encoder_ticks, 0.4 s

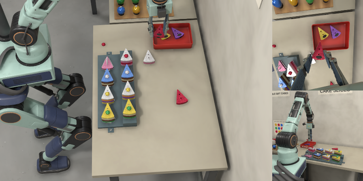R joints 10 34 14 87 -9 61 96, 574 -5 118, 0 0 -100, 100 0 0, 47. Torso joints 223. Base. Camera 248 -1153 1365, 11 56 -82, 98 -21 -2
2164,2429,2207,3036,1948,2740,3141,47,223,0,0,2048

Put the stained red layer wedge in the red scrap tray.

2128,2556,2201,2875,1930,2768,3185,43,222,0,0,2048
